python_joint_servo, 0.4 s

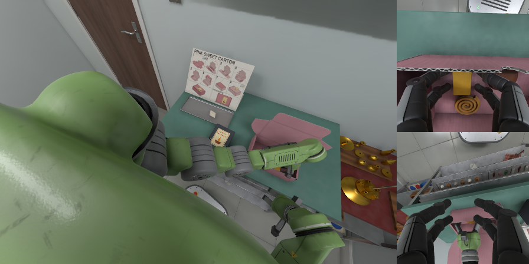R joints -2 -66 52 131 140 118 53, 304 -192 946, 37 0 -93, 0 100 1, 43, tips 19 -29 147, 18 30 147, -18 29 147, -18 -29 147. L joints -41 45 -3 51 142 114 105, 508 -172 820, 0 0 -100, -21 98 0, 47, tips 19 32 146, 18 -32 146, -18 -32 146, -18 32 146. Torso joints 725. Base. Camera 83 40 1554, 38 32 -87, 64 -77 0
right.servo_j([-0.042, -1.153, 0.915, 2.290, 2.439, 2.053, 0.920])
right.gripper.move(0.043)
right.move_thumb(0.019, -0.029, 0.147)
right.move_index(0.018, 0.030, 0.147)
right.move_middle(-0.018, 0.029, 0.147)
right.move_ring(-0.018, -0.029, 0.147)
left.servo_j([-0.713, 0.785, -0.052, 0.895, 2.481, 1.995, 1.839])
left.gripper.move(0.047)
left.move_thumb(0.019, 0.032, 0.146)
left.move_index(0.018, -0.032, 0.146)
left.move_middle(-0.018, -0.032, 0.146)
left.move_ring(-0.018, 0.032, 0.146)
torso.move(0.725)
base.move(0.000, 0.000, 0.000)

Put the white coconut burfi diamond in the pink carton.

right.gripper.move(0.042)
right.move_index(0.018, 0.029, 0.147)
right.move_middle(-0.018, 0.030, 0.147)
left.servo_j([-0.714, 0.757, 0.004, 0.955, 2.406, 2.128, 1.765])
left.move_thumb(0.019, 0.031, 0.146)
left.move_index(0.018, -0.031, 0.146)
left.move_middle(-0.018, -0.031, 0.146)
